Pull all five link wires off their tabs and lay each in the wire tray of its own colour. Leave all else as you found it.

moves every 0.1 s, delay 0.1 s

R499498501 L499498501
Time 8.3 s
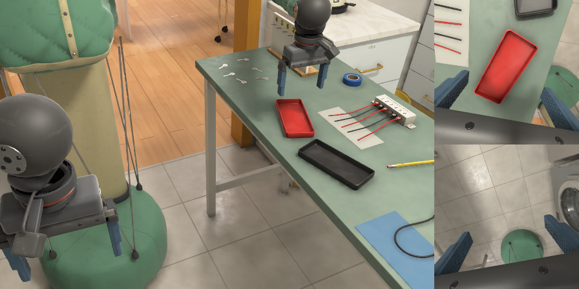C537 R456614333500600500406500466110e333574359 L562634488500600500406500465110e547595612

R499497501 L499496501
R499492501e506494500 L499491501e505490496
R498484501e506487500 L498484500e505482496
R498476501e506481500 L498477500e505477495
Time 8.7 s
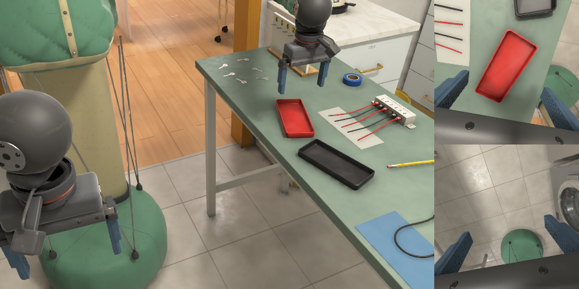C537 R456610333500600500406500466110e333570359 L562630487500600500406500465110e547592612

R498473501e506479500 L498472501e505476495
R499475501e507479500 L499474501e505476495
R499478501e507480500 L499478501e505476496
R499479500e506481500 L499479501e505476496
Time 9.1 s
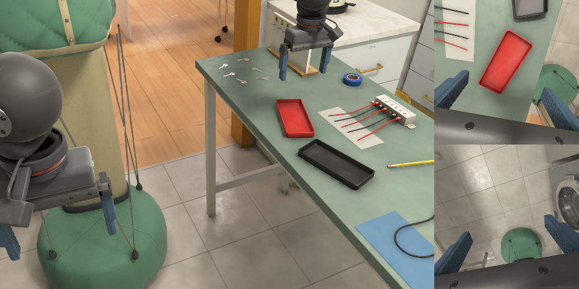C537 R456600333500600500406500466110e333561359 L562620487500600500406500465110e547583612

R499478500e506482500 L499479501e505477496
R498480501e506483500 L499480501e504479495
R498478501e506481500 L499478501e504477495
R498478501e506480500 L498478501e505476495
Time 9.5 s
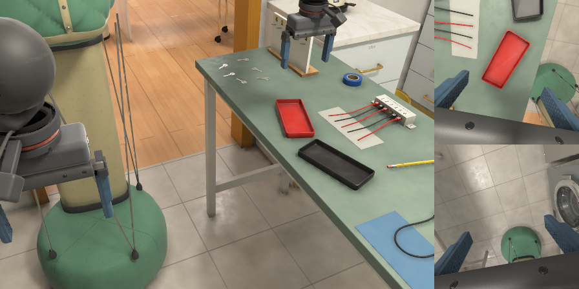C537 R456592333500600500406500466110e332553359 L562612488500600500406500465110e547575612

R499479501e507481500 L498479501e505476495
R499479501e507482500 L498479501e505476495
R499480501e507482500 L499480500e505477495
R499482501e506482501 L499482500e505476495
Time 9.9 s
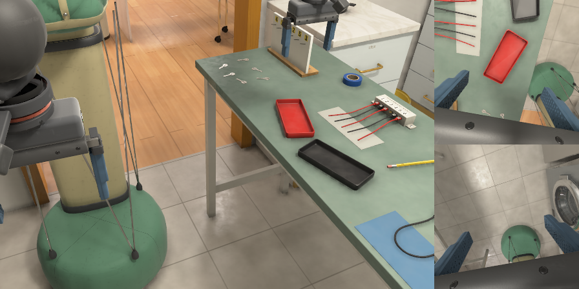C537 R456583333500600500406500466110e333544359 L562603487500600500406500465110e547566612

R498491501e506489501 L499490501e504482496
hold
hold
hold
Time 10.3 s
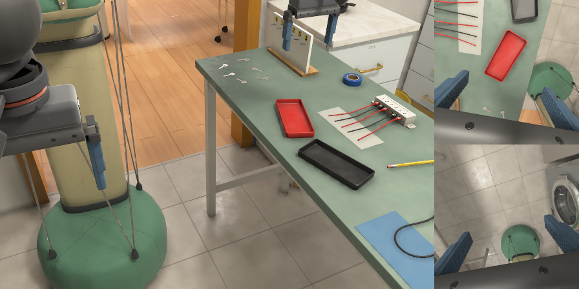C537 R456581333500600500406500466110e332541359 L562602488500600500406500465110e547562612

hold
L500497501500499500460
L508497504500493500460
L518498507500485500460
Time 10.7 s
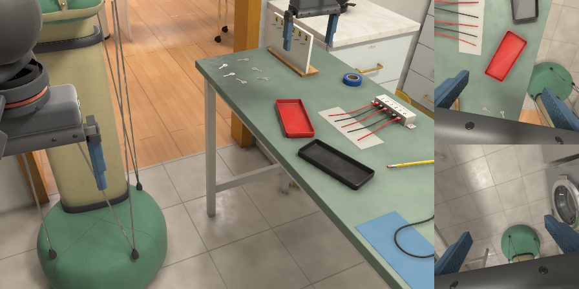C537 R456581333500600500406500466110e332541359 L564601488500600500408500462106e547563612

L528498510500477499460
L536498512500472499460
L538499513500470500460e500506497
L538500513500470500460e502504496
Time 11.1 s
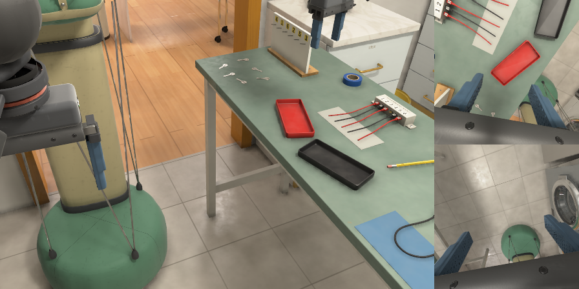C537 R456581333500600500406500466110e332541359 L578601493499600500429500430070e544567613

L538501513500470499460e502504495
L538504513500470499460e503505493
L538507514500470499471e503505492
L538511514500469499500e504506491
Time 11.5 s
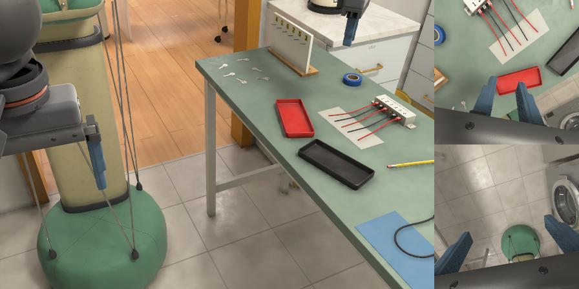C537 R456581333500600500406500466110e332541359 L595604498500600500467500406018e543570612

L537514513500470499500e505505490
L538518513500470500500
L538524513500471499500
L536530512500472499500
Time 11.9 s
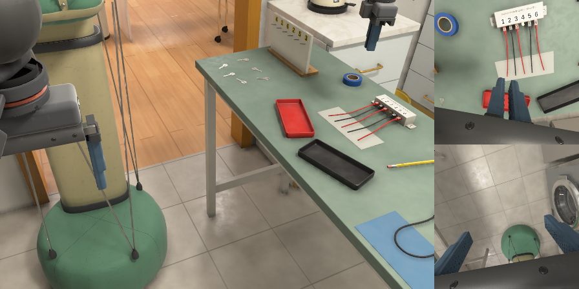C537 R456581333500600500406500466110e332541359 L612613504499600500510500401008e543574609

L532539511500475499500
L525542508500480499500e504509487
L515539506500487499500
L506528503500494499500
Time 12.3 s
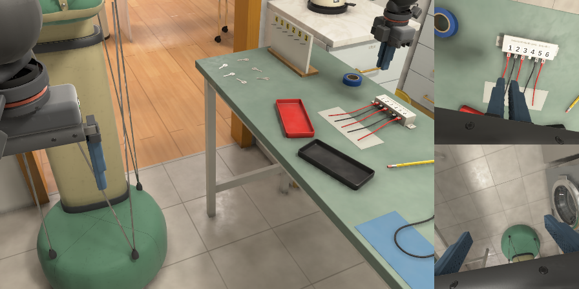C537 R456581333500600500406500466110e332541359 L623630507499600500540501408008e543579606

L500515501
hold
hold
hold
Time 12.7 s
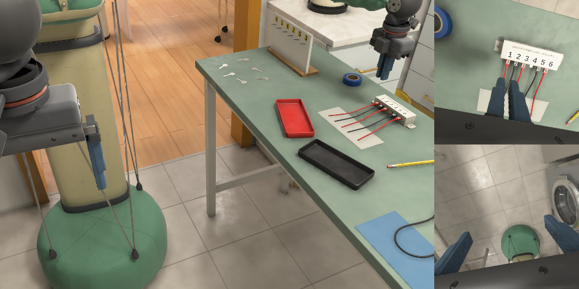C537 R456581333500600500406500466110e332541359 L624634507500600500541500409008e542580605

hold
hold
L498497501
L497496501
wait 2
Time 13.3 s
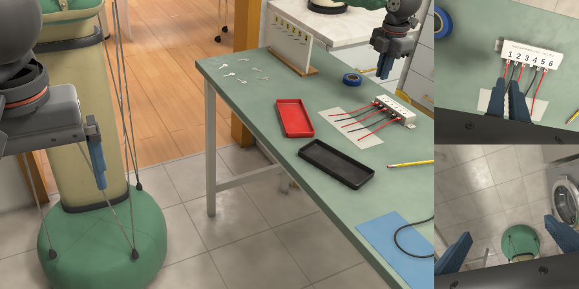C537 R456581333500600500406500466110e332541359 L623634508500600500541500409008e542580605

L499498501
hold
L498503500
L496512500
L494523500
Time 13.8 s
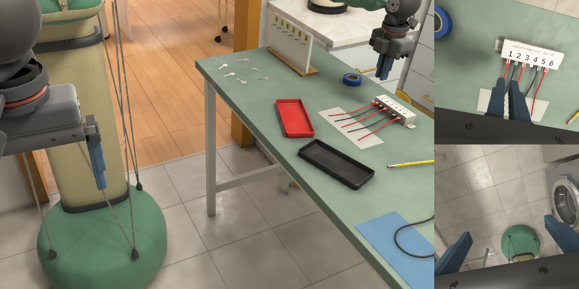C537 R456581333500600500406500466110e332541359 L623637507500600500541500409008e542581605

L495532499
L497534499e501508490
L499528500e502506491
L499520501e502505492
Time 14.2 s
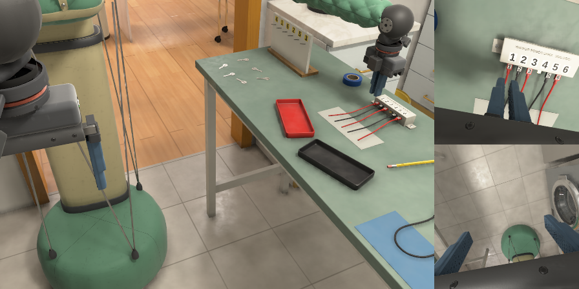C537 R456581333500600500406500466110e332541359 L622650507500600501541501409008e540585604

L498515501e502505492
L498510501
L498506501
L499504500
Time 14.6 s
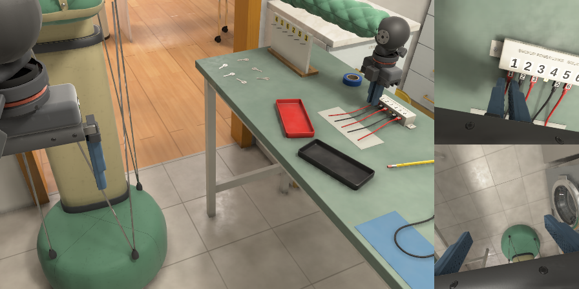C537 R456581333500600500406500466110e332541359 L622656507500600500541500409008e540586603

L499503500
L499503500
hold
L499498501
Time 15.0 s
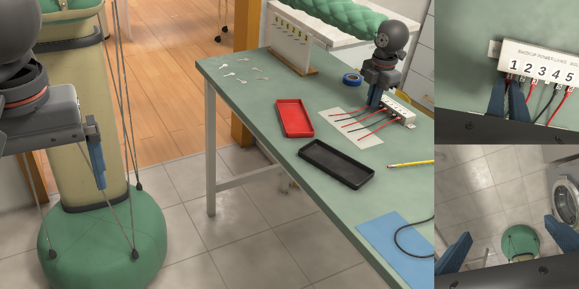C537 R456581333500600500406500466110e332541359 L622658507500600500541500409008e540587602

hold
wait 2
L499498501500500500492
hold
hold
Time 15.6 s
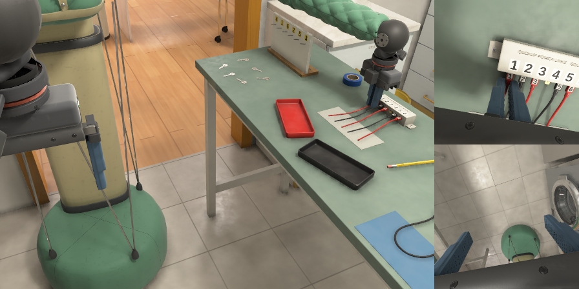C537 R456581333500600500406500466110e332541359 L622657507500600500541500409005e540587602

R499498501
hold
L497499500
L495499499500499500500
L495498497500494500500
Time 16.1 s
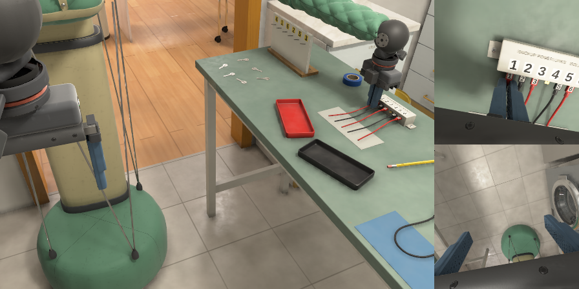C537 R456581333500600500406500466110e332541359 L622657507501600501541500409004e540587603

L495498496499490501500
L494498500499502501500
L492498504499517501500
L493498501500506501500
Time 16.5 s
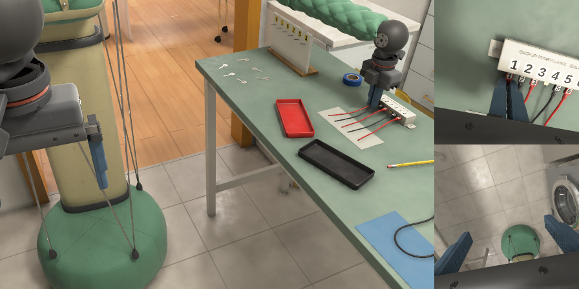C537 R456581333500600500406500466110e332541359 L622657507501600500538499407004e539587603

R498498501 L495498496500486501500
L494498498500495502500e505502491
L492498503499515502500e507491500
L493498501499505501500
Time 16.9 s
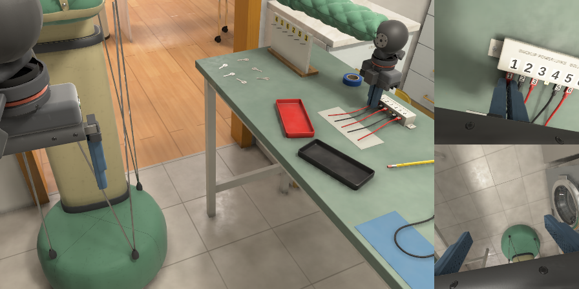C537 R456581333500600500406500466110e332541359 L622657507501600500537500407004e539586604

L495499496500484501500
L494498498500494502500
L492498502500516502500
L493499501500506501500
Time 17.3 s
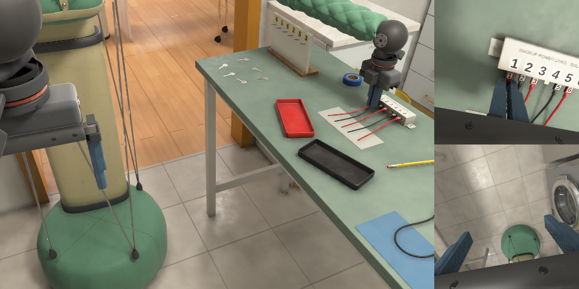C537 R456581333500600500406500466110e332541359 L622657507501600500541500409004e539588603

L495499496500484501500
L494498498499494502500e504503491
L492498503499517502500
L493499501500506501500
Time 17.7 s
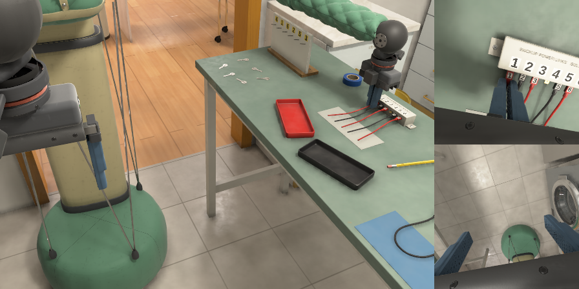C537 R456581333500600500406500466110e332541359 L621657506501600500541500409004e539588603

L495499496500482501500
L494498497500494502500
L492498502499519502500
L493499501499507502500
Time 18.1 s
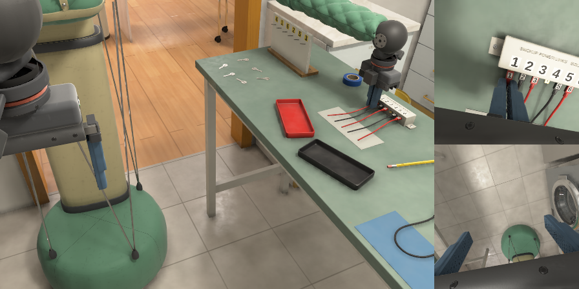C537 R456581333500600500406500466110e332541359 L621657507501600500536500407004e539586604

L495499496500481501500e501511487
L495499495500484502500e503508488
L493499499499505502500
L492499501499511501500
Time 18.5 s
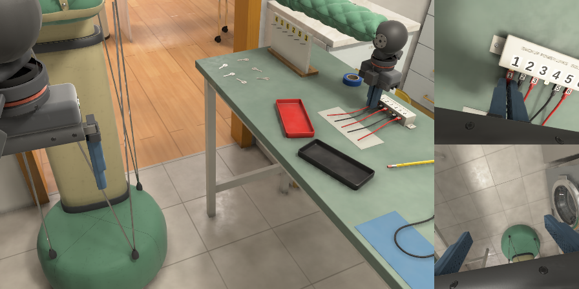C537 R456581333500600500406500466110e332541359 L621657506501600501546500411004e539587603

L492499500
hold
hold
hold
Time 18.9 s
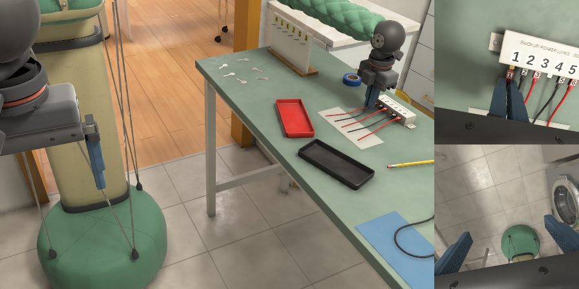C537 R455581332500600500406500466110e332541359 L619657506501600500541500409004e539587603

L499498501
hold
R499498501 L496497500
L493494498
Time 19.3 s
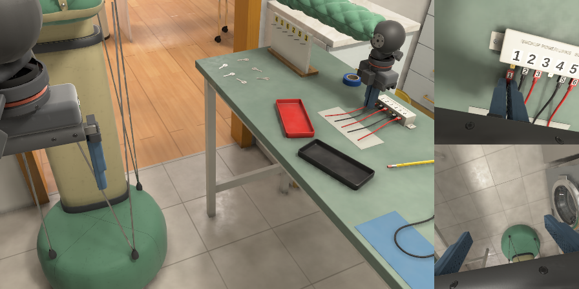C537 R456581333500600500406500466110e332541359 L619657506500600500542500409004e539587603

L494483498
R498499501 L496470499
L491459500500495500500
L482456502500488501500
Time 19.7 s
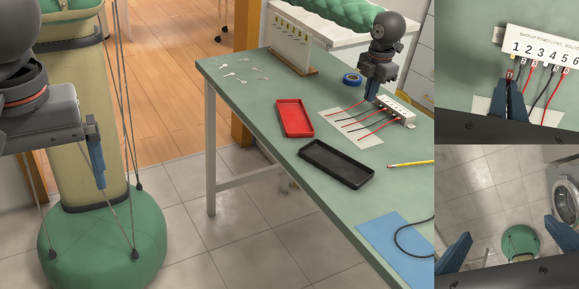C537 R456581333500600500406500466110e332541359 L617647505501600500544500410004e538585606

L470466502500480501500e491507505
L461481502500473500500e483516504
L456492502500469500500e477524503
L456497502500469501500
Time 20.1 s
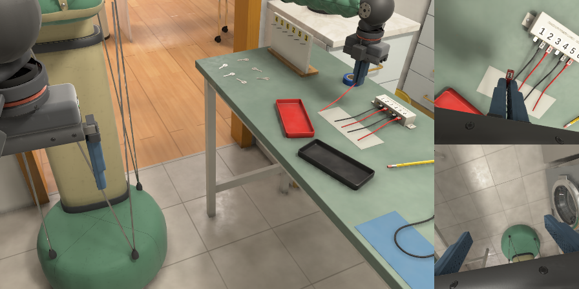C537 R456581333500600500406500466110e332541359 L602637505501600500573499432004e530592610

L456500502500469501500
L457499502500469500500e482512506
L457499502500470500500e485506508
L456498502500469500500e478516502
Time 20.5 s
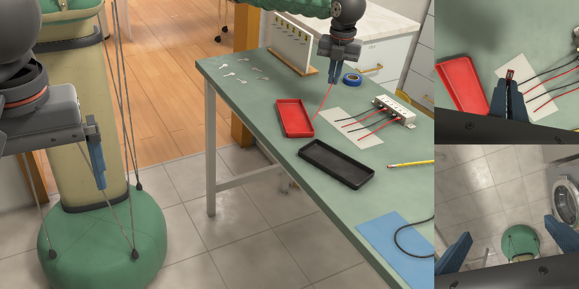C537 R456581333500600500406500466110e333541359 L584637506500600500596500471004e519599613

L456499502500469501500
L457499501500470501500
L465501501500475500500
L476503501501483500500
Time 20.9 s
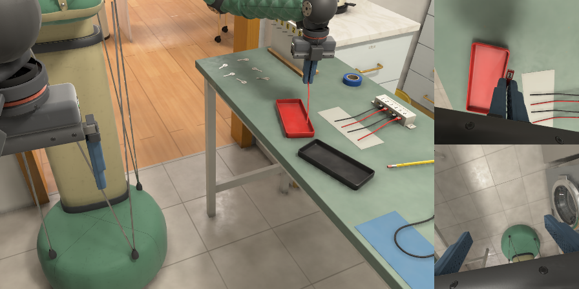C537 R456581333500600500406500466110e333541359 L567637506500600500599500513004e504611612

L486503501500491500500
L495500501500497500500
hold
hold
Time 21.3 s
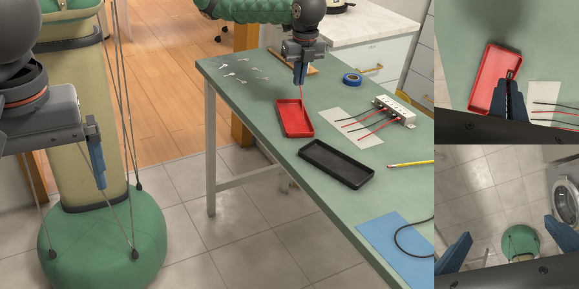C537 R456581333500600500406500466110e333541359 L564639506500600500598500521004e500614611

hold
hold
hold
L499503503e504498500
L500510505500501500500
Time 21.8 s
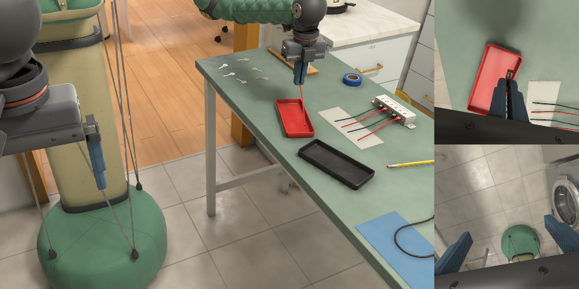C537 R456581333500600500406500466110e333541359 L564638506500600500598500521004e500614611

L500520504
L499529502
L499534501e494505497
L499534501e495504497
